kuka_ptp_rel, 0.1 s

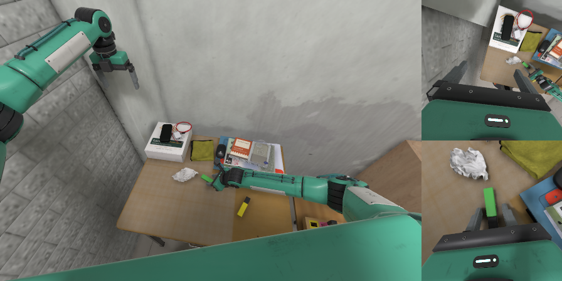R joints 35 33 -80 85 32 -29 18, 544 -75 20, 40 47 -78, 75 -66 -1, 46. L joints 87 26 -75 57 79 -100 18, 773 247 473, 1 1 -100, -20 -98 -1, 110. Torso joints 812. Base. Head -8 50. Camera 133 -11 858, 63 -9 -77, -15 -99 0

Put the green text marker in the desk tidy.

R: PTP_REL {A1 0.03, A2 -0.02, A3 -0.02, A4 -0.05, A5 0.04, A6 0.02, A7 -0.02}
R: GRIP(14.4)
L: PTP_REL {A1 0.00, A2 -0.02, A3 0.00, A4 -0.05, A5 0.00, A6 0.01, A7 -0.03}
